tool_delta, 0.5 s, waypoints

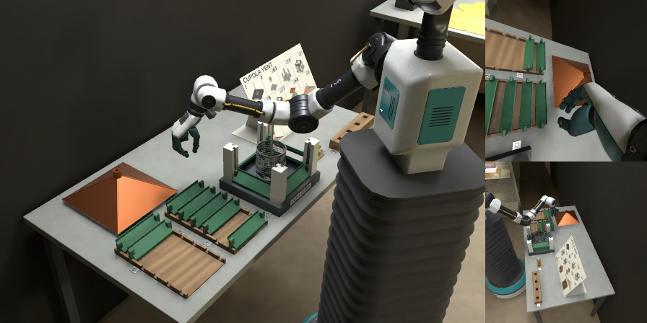R -165 1033 1496, 18 98 6, -93 19 -31, 14, tips 15 32 124, 24 61 125, 6 62 126, -10 40 66, -21 39 59. Base. Camera 1222, 0 58 81, 100 -1 0

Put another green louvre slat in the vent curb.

R538520548498498576501t500500500i500501500m500501500r500500499l500500500 B500500500
